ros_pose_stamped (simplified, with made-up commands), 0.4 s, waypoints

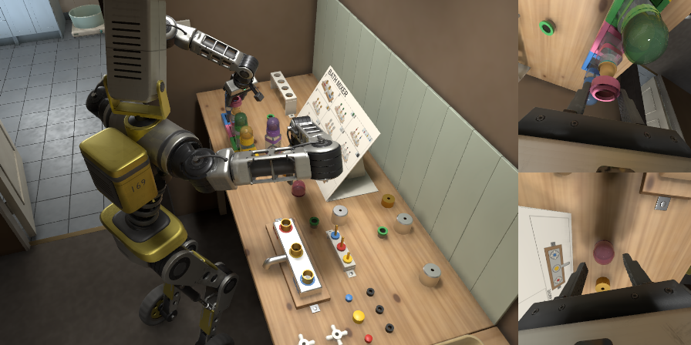R 406 -255 79, 0 0 -100, -97 23 0, 64. L 490 121 176, 11 47 -88, -97 23 0, 49. Base. Camera -417 -860 1076, 52 50 -69, 67 -74 -3
right_pose: {position: {x: 0.4061, y: -0.2549, z: 0.0786}, orientation: {x: 0.622, y: -0.783, z: 0.000, w: 0.000}}
right_gripper: {position: 0.0642}
left_pose: {position: {x: 0.4905, y: 0.1214, z: 0.1765}, orientation: {x: -0.602, y: 0.759, z: 0.155, w: 0.194}}
left_gripper: {position: 0.0491}
base: {forward: 0.0000, left: 0.0000, turn_left: 0.000}

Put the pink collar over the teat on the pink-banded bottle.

right_pose: {position: {x: 0.4063, y: -0.2549, z: 0.0785}, orientation: {x: 0.622, y: -0.783, z: 0.000, w: 0.000}}
left_pose: {position: {x: 0.4914, y: 0.1207, z: 0.1332}, orientation: {x: -0.601, y: 0.759, z: 0.155, w: 0.195}}
left_gripper: {position: 0.0443}
